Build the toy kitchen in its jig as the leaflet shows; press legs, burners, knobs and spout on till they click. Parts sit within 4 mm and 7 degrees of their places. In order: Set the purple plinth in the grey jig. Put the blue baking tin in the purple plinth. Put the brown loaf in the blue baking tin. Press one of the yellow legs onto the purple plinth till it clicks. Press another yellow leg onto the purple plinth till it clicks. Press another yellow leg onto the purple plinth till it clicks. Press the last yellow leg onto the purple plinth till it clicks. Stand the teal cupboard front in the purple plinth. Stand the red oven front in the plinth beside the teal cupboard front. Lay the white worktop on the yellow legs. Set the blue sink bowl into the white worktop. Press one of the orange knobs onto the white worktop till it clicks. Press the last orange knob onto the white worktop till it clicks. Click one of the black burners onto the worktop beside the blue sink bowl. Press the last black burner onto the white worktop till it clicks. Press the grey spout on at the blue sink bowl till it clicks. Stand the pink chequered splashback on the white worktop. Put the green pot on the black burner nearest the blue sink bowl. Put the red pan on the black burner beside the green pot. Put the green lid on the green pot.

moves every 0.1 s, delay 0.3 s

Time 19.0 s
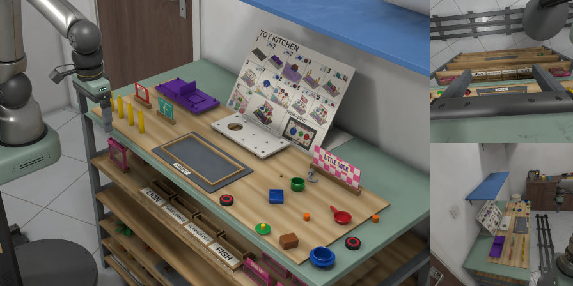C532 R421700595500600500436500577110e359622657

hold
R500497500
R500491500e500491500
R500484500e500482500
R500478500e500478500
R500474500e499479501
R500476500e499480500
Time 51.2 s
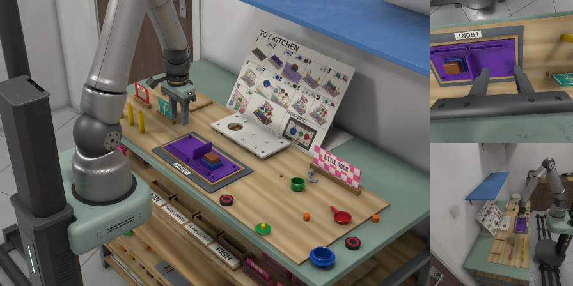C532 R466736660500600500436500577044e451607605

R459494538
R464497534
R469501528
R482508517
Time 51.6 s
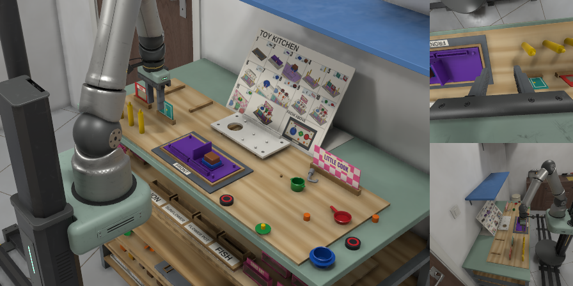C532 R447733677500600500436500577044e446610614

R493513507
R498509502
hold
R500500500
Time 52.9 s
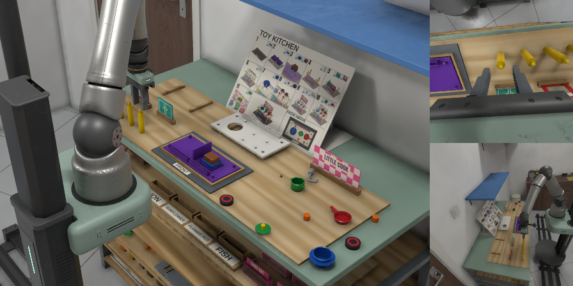C532 R438744685500600500436499577040e444618626

R500516500
R500508500
R500502500
R500500500
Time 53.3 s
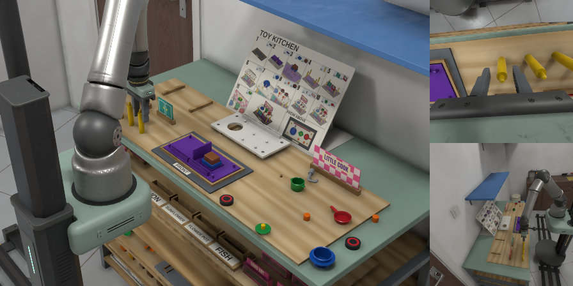C532 R438754685500600500436500577040e444622632

R500500500499500500460
hold
hold
hold
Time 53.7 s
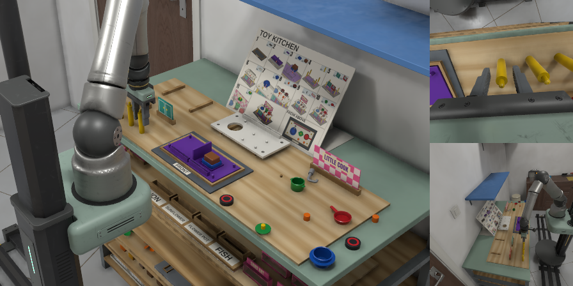C532 R438755684500600500436500577038e444622632

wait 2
R500491500
R500481499
R504474496
R511471492
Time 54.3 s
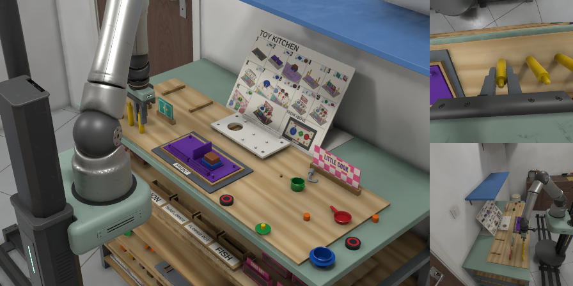C532 R438754684500600500436500577017e444622631

R524475482
R537484472500500500500
R545490466
R548493464
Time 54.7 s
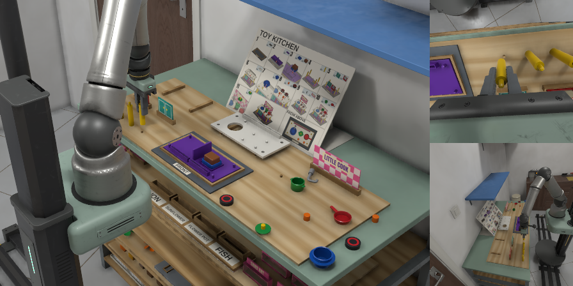C532 R442743682500600500436500577017e446614621

R548494463
R548494463
R549494464
R549495464e515496475
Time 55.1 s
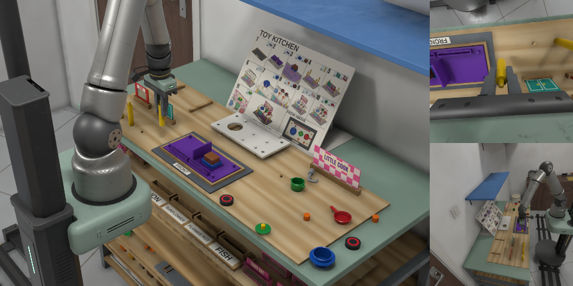C532 R462738667500600500436500577017e453609609

R548496463e516497477
R548498463500500499500e515499480
R548502464
R547506465
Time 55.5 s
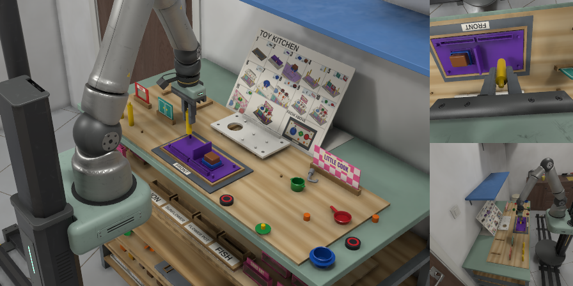C532 R484736650500600500436500577017e459607598

R542511469
R534517475
R520520485
R507518494
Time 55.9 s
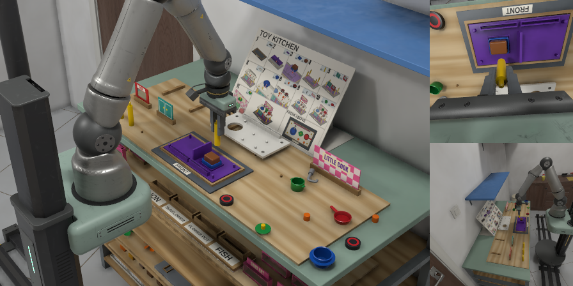C532 R505737635500600500436500577017e468609591

R501511499
hold
hold
hold
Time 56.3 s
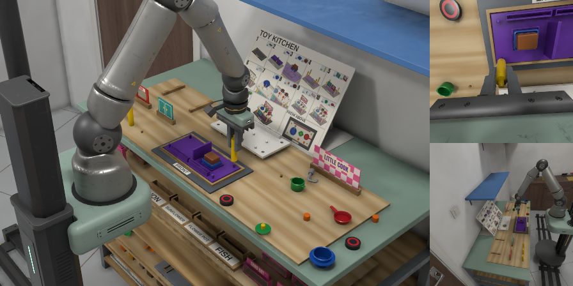C532 R512745629500600500436500577017e475613592

hold
R500504501
R500508502
R500510502
R500510501500499500500
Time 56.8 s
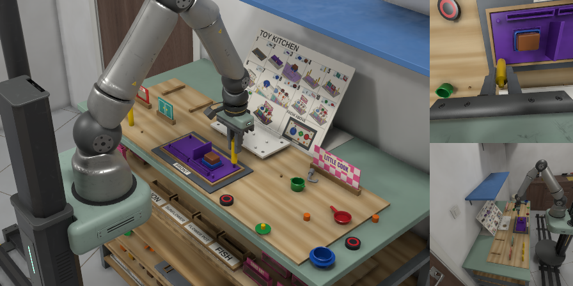C532 R512746629500600500436500577017e475613593

R500510500
R500509500
hold
R500505500
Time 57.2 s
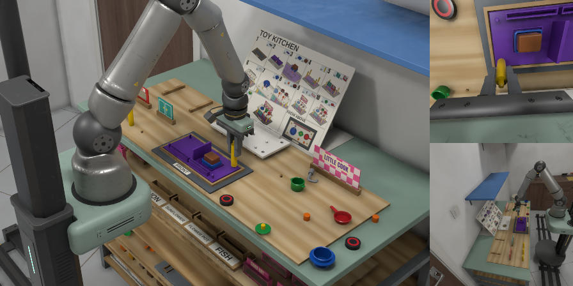C532 R512750630500600500435500576017e478616595

hold
hold
R500503500
R500500500500500500514
hold
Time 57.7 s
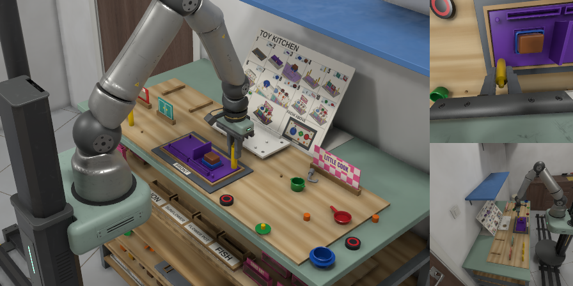C532 R512751630500600500435500576017e478616595

hold
hold
R500498500
R500490500
R500479500
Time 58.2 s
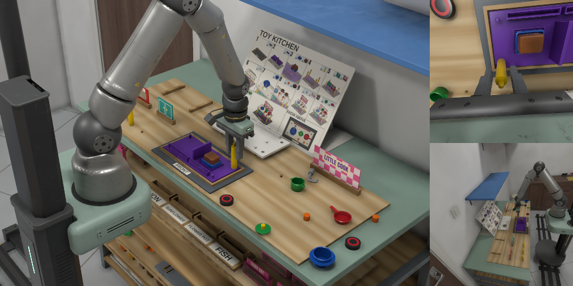C532 R512751630500600500435500576031e478616595

R500468500
R499460501500500500513
R492460506
R483466514
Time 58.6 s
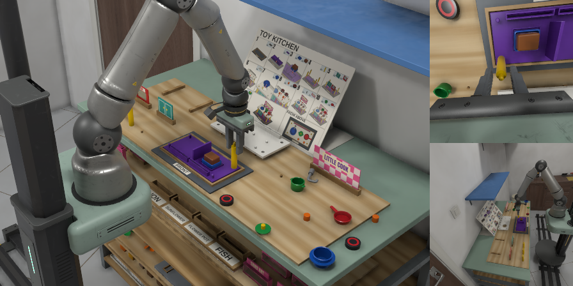C532 R512742630500600500435500576031e472611591

R470482524
R459496533
R453504538
R451506539
